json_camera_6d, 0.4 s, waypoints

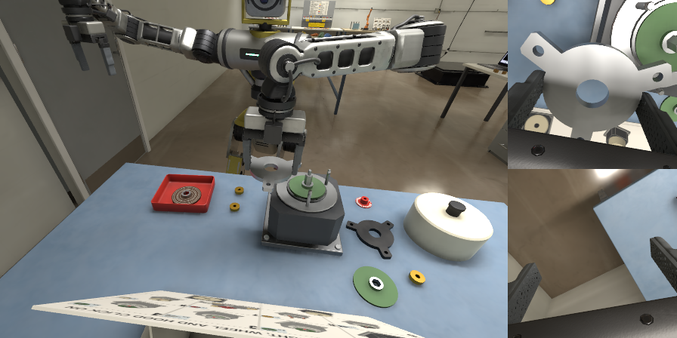R -470 -303 703, -2 82 58, 90 27 -35, 110. L 37 -7 504, -3 82 57, 99 11 -11, 91. Base. Camera 498, 2 -82 -57
{"right": {"position": [-0.470, -0.303, 0.703], "rotation": [0.436, -0.512, 0.740, 0.900, 0.265, -0.346], "gripper": 0.110}, "left": {"position": [0.037, -0.007, 0.504], "rotation": [0.150, -0.562, 0.813, 0.988, 0.108, -0.107], "gripper": 0.091}, "base": [0.000, 0.000, 0.000]}

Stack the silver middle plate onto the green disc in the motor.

{"right": {"position": [-0.470, -0.303, 0.703], "rotation": [0.436, -0.511, 0.741, 0.900, 0.266, -0.346], "gripper": 0.110}, "left": {"position": [0.122, -0.026, 0.533], "rotation": [0.149, -0.566, 0.811, 0.989, 0.106, -0.107], "gripper": 0.080}, "base": [0.000, 0.000, 0.000]}
